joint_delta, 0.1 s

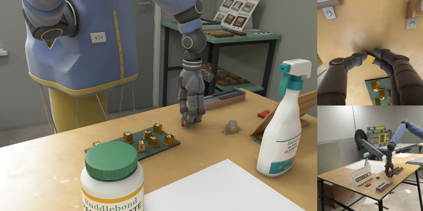R joints 128 18 -130 119 -51 19 -151, 650 -46 24, 0 -1 -100, 91 -41 1, 13, tips 0 -18 175, 15 15 176, -15 20 177. Torso joints 588. Base. Camera 1165 -745 456, -62 67 -41, 72 69 2

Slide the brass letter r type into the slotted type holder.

R500500500500500500500487t500522490i500485494m500480492 B500500500
